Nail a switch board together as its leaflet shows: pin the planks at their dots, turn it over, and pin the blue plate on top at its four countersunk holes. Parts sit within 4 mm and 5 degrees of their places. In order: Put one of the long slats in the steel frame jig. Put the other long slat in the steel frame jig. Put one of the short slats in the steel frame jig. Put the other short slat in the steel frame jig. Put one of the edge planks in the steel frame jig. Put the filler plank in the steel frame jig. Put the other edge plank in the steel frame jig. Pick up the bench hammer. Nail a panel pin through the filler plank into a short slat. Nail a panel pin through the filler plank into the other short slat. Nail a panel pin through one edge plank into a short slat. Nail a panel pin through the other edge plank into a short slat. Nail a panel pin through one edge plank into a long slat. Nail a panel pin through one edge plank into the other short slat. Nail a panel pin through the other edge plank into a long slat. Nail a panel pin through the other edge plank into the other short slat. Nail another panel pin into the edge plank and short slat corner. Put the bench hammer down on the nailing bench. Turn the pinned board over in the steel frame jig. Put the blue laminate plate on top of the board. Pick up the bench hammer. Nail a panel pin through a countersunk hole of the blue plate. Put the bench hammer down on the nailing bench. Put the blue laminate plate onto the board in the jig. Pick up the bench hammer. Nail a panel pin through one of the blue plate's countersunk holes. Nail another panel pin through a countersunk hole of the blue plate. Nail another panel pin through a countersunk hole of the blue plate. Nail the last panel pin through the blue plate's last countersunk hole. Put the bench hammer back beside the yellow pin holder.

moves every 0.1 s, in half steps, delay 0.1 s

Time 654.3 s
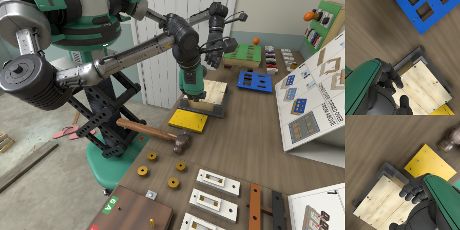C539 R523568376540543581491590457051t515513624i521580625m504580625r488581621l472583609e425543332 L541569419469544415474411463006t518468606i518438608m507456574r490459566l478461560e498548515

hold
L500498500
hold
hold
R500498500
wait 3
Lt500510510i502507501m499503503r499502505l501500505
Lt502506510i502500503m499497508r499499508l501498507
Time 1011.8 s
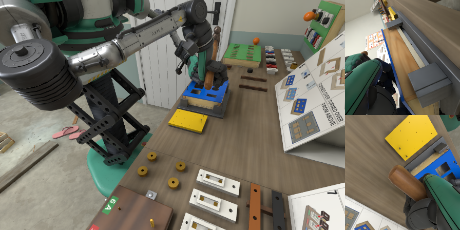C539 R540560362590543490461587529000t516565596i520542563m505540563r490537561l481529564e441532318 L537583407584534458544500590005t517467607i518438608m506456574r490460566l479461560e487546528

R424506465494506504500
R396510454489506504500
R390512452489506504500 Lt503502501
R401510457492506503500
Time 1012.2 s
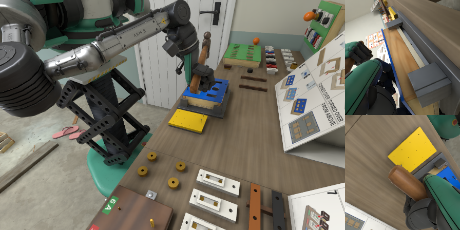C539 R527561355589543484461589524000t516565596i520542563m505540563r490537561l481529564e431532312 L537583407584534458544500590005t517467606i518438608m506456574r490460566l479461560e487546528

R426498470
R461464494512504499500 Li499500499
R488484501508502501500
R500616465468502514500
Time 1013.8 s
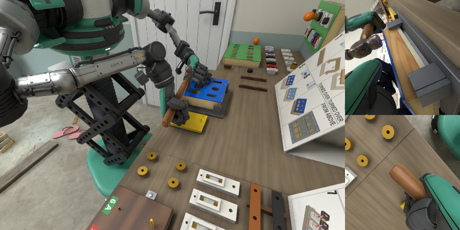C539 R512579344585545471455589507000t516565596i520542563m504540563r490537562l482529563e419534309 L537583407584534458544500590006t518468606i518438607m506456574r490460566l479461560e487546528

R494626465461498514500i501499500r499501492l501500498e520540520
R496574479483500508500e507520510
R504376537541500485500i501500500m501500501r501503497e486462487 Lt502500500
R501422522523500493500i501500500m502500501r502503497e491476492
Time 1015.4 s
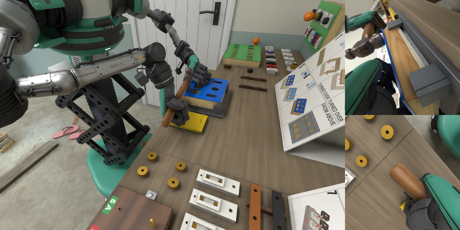C539 R512582343584545471455589505000t516565596i520542563m505540563r489536561l480529562e419536309 L536583407584534458544500590005t517467605i518438608m506456574r490460566l479461560e487546528

R496592474470498509500m500500501r501502497e519530517
R494606473475498513500r502504498e512528512
R503402532535500489500m501500502r502504498e489472491
R504320552554500482500m502499502r502503497e483446484 Lt502500501
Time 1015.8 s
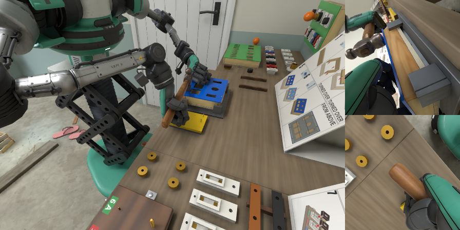C539 R511582343584545470455589505000t516565596i521542563m504540563r490536562l481529562e419536309 L536583407584534458544500590005t517467605i518439607m506456574r490460566l479461560e487546528

R501414529526498490500m503497502r501502495e495474496
R529508513505496502500m504497502r499501493e530508511 Li500500501
R579508528509496500500e573516528 Lt502501501
R612484544515494496500m500499501r498500497
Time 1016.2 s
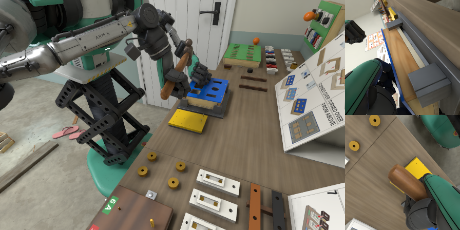C539 R513563350588543480461590522000t516565596i521542563m505541563r492537562l482530563e419530307 L536583407584534458544500590005t517467606i518439608m506456574r490460566l479461560e487546528

R611480551518494495500m500499502r497502495
R590480544517494496500m501498502r497502494
R567484531515496496500m502497502r497501493
R538488517m504496502r498501492
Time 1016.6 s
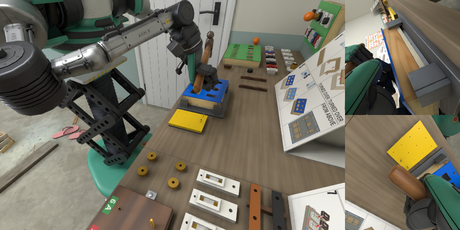C539 R535560359589542486462589527000t516565596i521542563m504541563r490537561l481530563e437532315 L537583407584534458544500590005t517467606i518438608m506456574r490460566l479461560e487546528

Rr500501492 Li499500499
R501494503
hold
hold
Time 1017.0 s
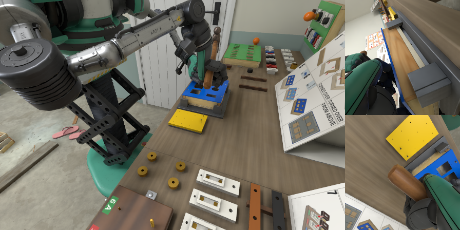C539 R540559361590541488463589528000t516565596i521542563m505540562r490536561l481530562e440532318 L537583407584534458544500590005t517467606i518438608m506456574r490460566l479461560e487546528

R465506485504502502500 Lt503502501
R430514470498504504500
R400522454492504503500 Li500500501
R392522453489504504500
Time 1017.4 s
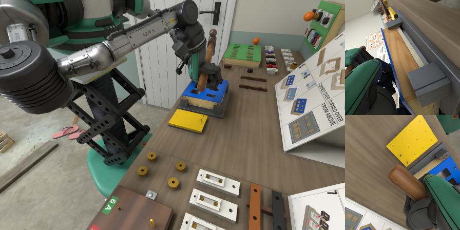C539 R534561358590542485463589527000t516565596i521542563m505540562r490536561l481530562e435533315 L537583407584534458544500590005t517467606i518438607m506456574r490460566l479461560e487546528

R401522457491506505500
R422510468
R456478490511504500500 Li500500499
R483468504
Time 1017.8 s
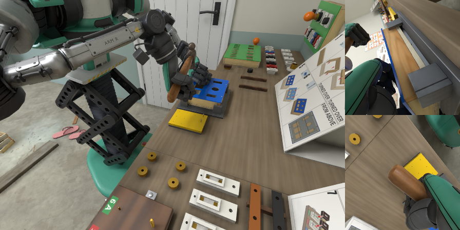C539 R514565350589541479463591520000t516565596i521542563m505540562r490536561l481530562e418531308 L537583407584534458544500590006t518468606i518438608m506456574r490460566l479461560e487546528

R499584473478502510500
R498694445445500522500e529554524 Lt502501501
R497566481487500510500m500500501r500502498e509514508
R503370538543500486500m500500502r500504498e484460486
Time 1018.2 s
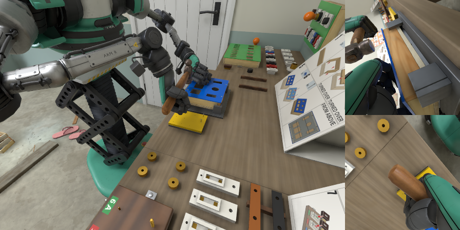C539 R512580344586543471457590506000t516565596i520542563m505540563r490535560l481529562e419535309 L536583407584534458544500590006t517468606i518438607m506456574r490460566l479461560e487546528

R498446514516500494500r501504498e495480496
R492624468463498514500m502498502r501503497l501499497 Lt503500501i500500501
R497558486490500509500m503498502r500502495l501500499 Lt502500500
R506374537542500488500m504497502r499501493l501500499
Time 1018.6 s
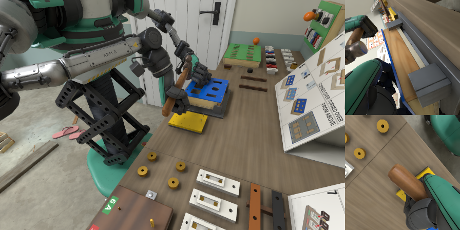C539 R512580344586543472457590507000t516565596i521542564m504541563r491537562l482529562e418535309 L536583407584534458544500590006t517468607i518438608m506456574r490460566l479461560e487546528

R501448513513500495500
R493624466464498513500m500499501r499500495
R496558485489500506500m500499502r498502495 Lt502500500
R504374537541500487500m501498502r498502494
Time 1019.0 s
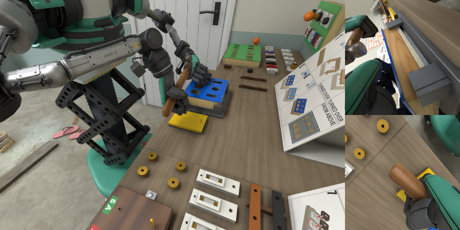C539 R512580344586543472457590507000t516565596i521542563m505541563r491536561l482529561e418535309 L536583407584534458544500590006t517468606i518438608m506456574r490460566l479461560e487546528

R501448513513500495500r498501494e499480497 Li500501499
R495624467463498514500m503496502r499501493e521534518 Lt503500500
R497558486490500509500i500500499m504496502r500501493e506516507
R505356544548500484500e484458486
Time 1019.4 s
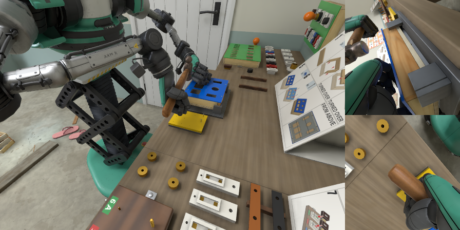C539 R512580344586543472457590507000t516565596i520542563m505540563r489536561l481529561e418535309 L536583407584534458544500590005t518468606i518438608m506456574r490460566l479461560e487546528

R502338546e481450483
R504448521518498495500i500500501m500500501r500503498e503486499 Li500500501
R542514514504496502500m500500502r501504499e543512517
R590494533510494498500e580516531 Lt502500501
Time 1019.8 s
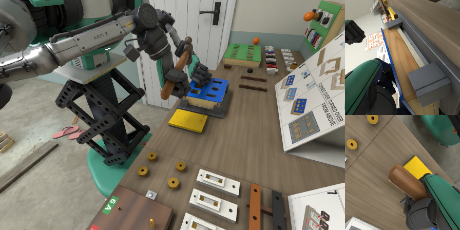C539 R512563350588542480463590523000t516565596i520542563m505540562r490535561l481529562e417530307 L536583407584534458544500590005t518467605i518439608m506456574r490460566l479461560e487546528

R611474546517494496500m501498502r501503497l501500498e593506536
R604474547519494497500i501499500m502498502r500502495
R582476538515496496500m503497502r499501494
R558482527513496495500 Lt502501501
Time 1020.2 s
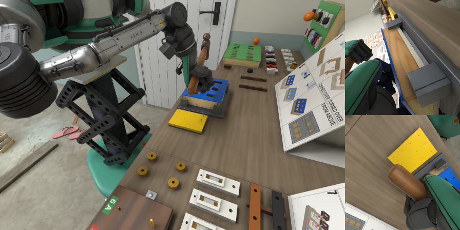C539 R532561358590542485463589527000t516565596i521542563m505540563r491537562l481530562e434532314 L537583407584534458544500590005t518467605i518439608m506456574r490460566l479461560e487546528

R530490515 Li499500499
Ri499500500m500500501r499501497
Rr499502496
R500496500506500501500m500499502r499502495
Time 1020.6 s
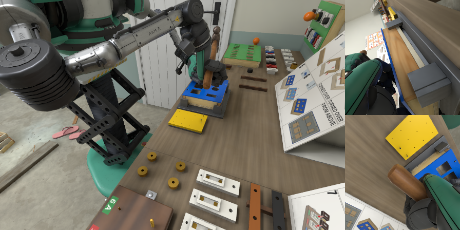C539 R540559361591540488465589529000t516565596i521542563m505541563r490536561l481530562e440532317 L537583407584534458544500590005t517467605i518438607m506456574r490460566l479461560e487546528

R500496500m502498502r499502494 Lt502502502
Rm502497502r500501493
R480504491m503496503r500501492
R448514475501502503500
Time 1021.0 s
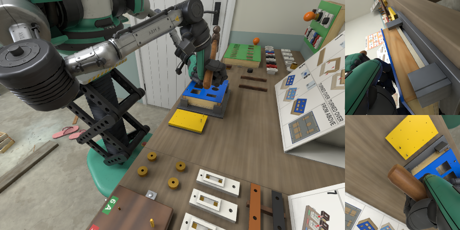C539 R540558361591540488465589529000t516565596i520542563m505540563r490536561l481530562e440532317 L537583407584534458544500590005t517467606i518438607m506456574r490460566l479461560e487546528

R415526461498504504500
R397534451496506505500
R397534451498506505500
R411528459498506505500 Lt503502501i500500501
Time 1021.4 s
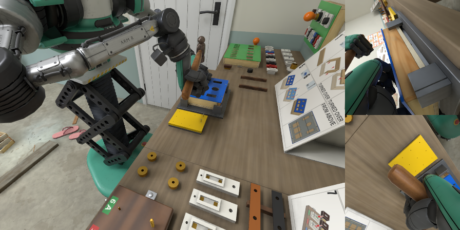C539 R523564353590541483464590526000t516565596i520542563m505540563r490536561l481530562e427533311 L536583407584534458544500590005t517468606i518438607m506456574r490460566l479461560e487546528

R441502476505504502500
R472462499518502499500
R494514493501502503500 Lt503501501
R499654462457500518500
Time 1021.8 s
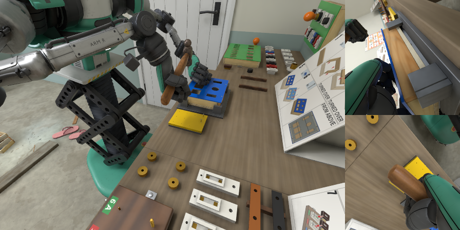C539 R512562349590541482465589528000t516565596i520542563m505540563r490536560l481530562e413530306 L536583407584534458544500590006t518468606i518438608m506456574r490460566l479461560e487546528

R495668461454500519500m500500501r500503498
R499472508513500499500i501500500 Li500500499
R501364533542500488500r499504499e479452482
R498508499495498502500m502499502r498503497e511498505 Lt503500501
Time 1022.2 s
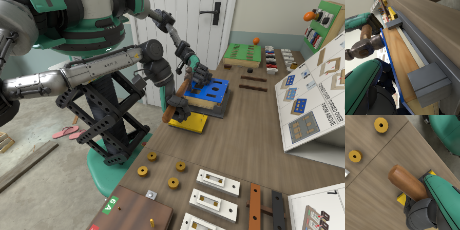C539 R513573346588543477461590520000t516565596i521542563m505541563r491537562l481531563e415535308 L537583407584534458544500590006t517468606i518438608m506456574r490460566l479461560e487546528

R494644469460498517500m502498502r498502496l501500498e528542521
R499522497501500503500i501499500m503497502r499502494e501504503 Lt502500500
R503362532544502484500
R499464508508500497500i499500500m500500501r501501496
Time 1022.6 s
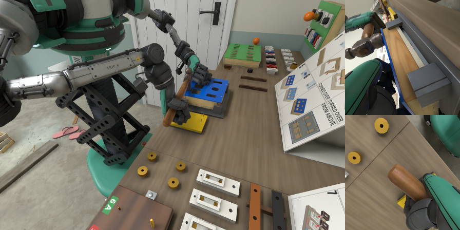C539 R512576345587543476460590518000t516564596i521542563m505540563r490538562l481531562e416536308 L537583407584534458544500590006t517468606i518438607m506456574r490460566l479461560e487546528

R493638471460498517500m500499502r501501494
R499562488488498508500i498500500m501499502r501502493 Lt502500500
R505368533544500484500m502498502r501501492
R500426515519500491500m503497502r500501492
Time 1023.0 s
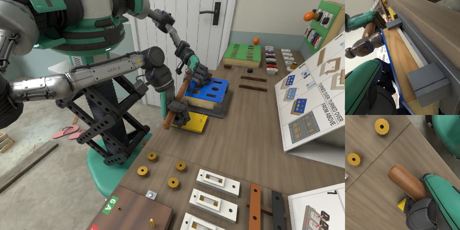C539 R512579345587543476459590516000t516565596i520542563m505541563r491537561l481531561e416537309 L537583407584534458544500590006t517468605i518438607m506456574r490460566l479461560e487546528

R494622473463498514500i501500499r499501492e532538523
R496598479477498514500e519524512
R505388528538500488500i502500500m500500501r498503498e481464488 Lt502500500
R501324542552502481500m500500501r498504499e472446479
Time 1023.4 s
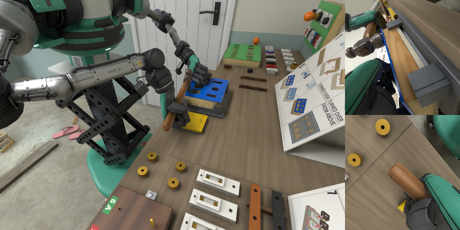C539 R512581344586544475458590514000t516564596i520542563m505540562r491536560l481530561e417537309 L537583407584534458544500590005t517467605i518438607m506456574r490460566l479461560e487546528

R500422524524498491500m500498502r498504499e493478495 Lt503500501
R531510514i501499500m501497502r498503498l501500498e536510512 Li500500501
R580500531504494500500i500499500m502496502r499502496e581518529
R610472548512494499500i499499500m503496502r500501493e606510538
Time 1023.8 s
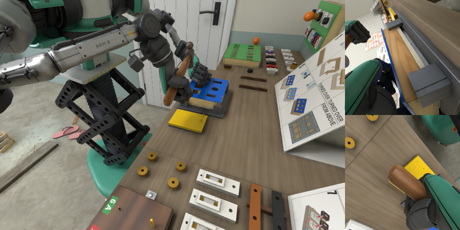C539 R516565350589542482464589526000t516564596i521542564m505541563r489538562l481531561e416531307 L536583407584534458544500590005t518468606i518438608m506456574r490460566l479461560e487546528

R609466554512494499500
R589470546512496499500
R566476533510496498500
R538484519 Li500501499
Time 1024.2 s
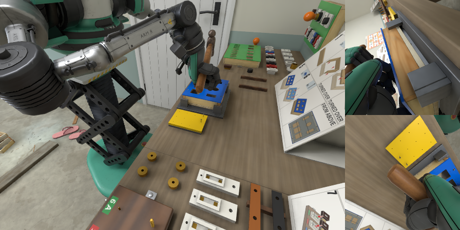C539 R536560360590542487463588529000t516564596i520542563m505540562r490537561l481531561e436533315 L537583407584534458544500590005t518467605i518438608m506456574r490460566l479461560e487546528

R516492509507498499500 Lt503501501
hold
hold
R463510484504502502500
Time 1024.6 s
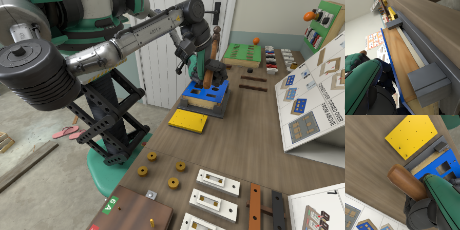C539 R540559361590541488464588529000t516564596i520542563m505540562r490537561l481531561e440532318 L537583407584534458544500590005t518467605i518438608m506456574r490460566l479461560e487546528

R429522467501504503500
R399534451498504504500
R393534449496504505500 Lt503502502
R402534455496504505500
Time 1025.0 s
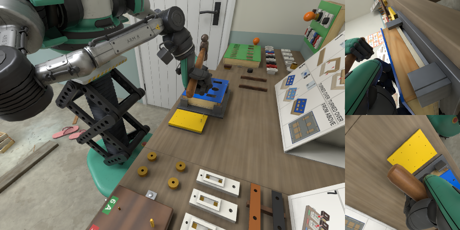C539 R525564354590541485463589527000t516564596i520542563m505540562r490537561l481531561e429533312 L537583407584534458544500590005t518467605i518439608m506456574r490460566l479461560e487546528

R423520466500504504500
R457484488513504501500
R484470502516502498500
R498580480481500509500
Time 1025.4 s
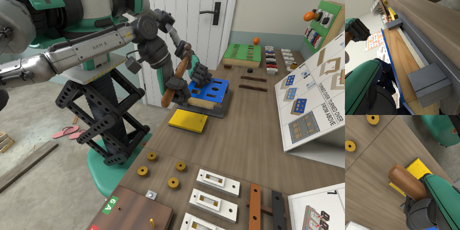C539 R512565349589542482464589527000t516564596i520542564m505540562r490537561l481531561e414531306 L536583407584534458544500590005t518468606i518439607m506456574r490460566l479461560e487546528

R497696451442500523500e540558528 Lt502501501
R497588481479500513500i500501500m500500502r500502497e520522513
R503370534543500486500r500503496e479454484
R499408522528500490500i501501499m500500501
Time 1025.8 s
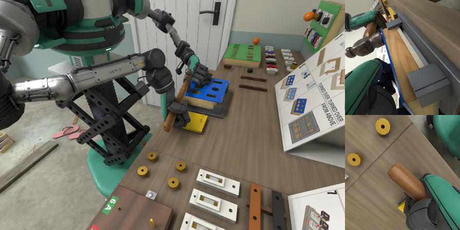C539 R513580345586544476458590514000t516565596i520542563m505541563r490537561l481531561e417537309 L537583407584534458544500590005t517468606i518439607m506456574r490460566l479461560e487546528

R496608474467498512500m501498502r501502494 Li500499501
R496612474472500514500i501499500m502497502r501501493
R504404526533500490500m503496502r500501492l501501498
R501382529535500489500 Lt503501501
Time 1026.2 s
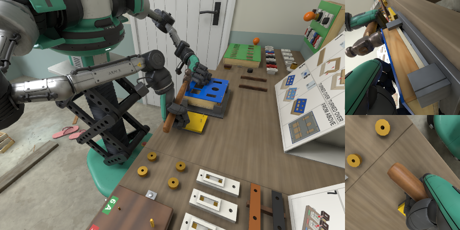C539 R512582344586544475458590513000t516565596i521542564m505541563r491537561l481530560e417537309 L537583407584534458544500590006t517468606i518438608m506456574r490460566l479461560e487546528

R497572486477498507500i499500500m500500502r499501497
R494632469465500515500m500499502r498503497 Lt503501501
R504446515520500494500i499500500r497503498e492480494
R504320541556502483500m501498502e473438477
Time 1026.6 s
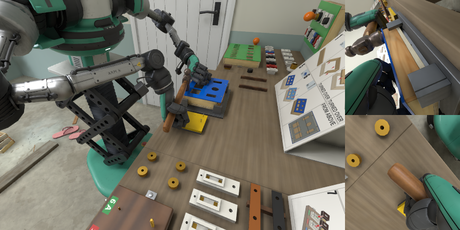C539 R512585344586544474457590511000t516565596i520542564m505541563r490536561l481531560e417538309 L536583407584534458544500590006t517468606i518438608m506456574r490460566l479461560e487546528

R500384530535500489500m502496502r498502495e487464490 Lt503500501i499501500
R516490514506498501500i500499499m503496501r499501493e521504507
R566508524500496500500e567514521 Lt503500500
R604480546508494497500i501500500m501499502r502501496
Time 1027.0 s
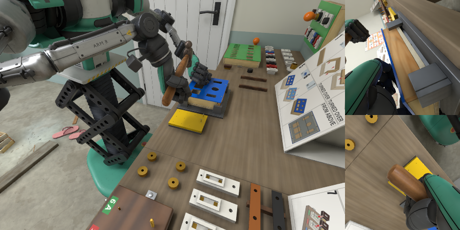C539 R514566350589542482463589526000t516564596i520542563m505541562r489537561l480532560e415531307 L536583407584534458544500590006t517468607i518438608m506456574r490460566l479461560e487546528

R614466554514494497500m501498502r503502495
R598468550513494499500i501500500r503502494 Lt503499500i500500499
R574474536512496499500m502496502r502502493
R547482523i501499500r500501492
